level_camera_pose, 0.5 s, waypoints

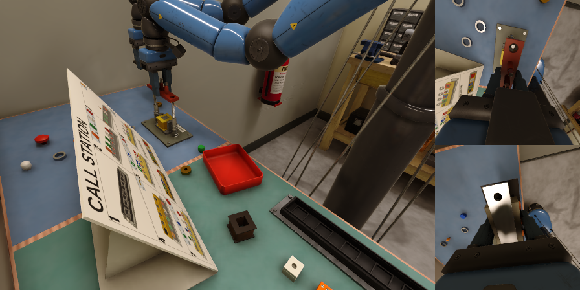R -253 283 879, 0 100 0, 76 0 65, 58. L -158 291 664, 0 100 0, 76 0 65, 30. Base. Camera 440, 3 60 80, 100 -5 0
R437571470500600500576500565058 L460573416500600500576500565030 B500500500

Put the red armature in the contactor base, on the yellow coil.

R437570470500600500576500565048 L461583416500600501575500566000
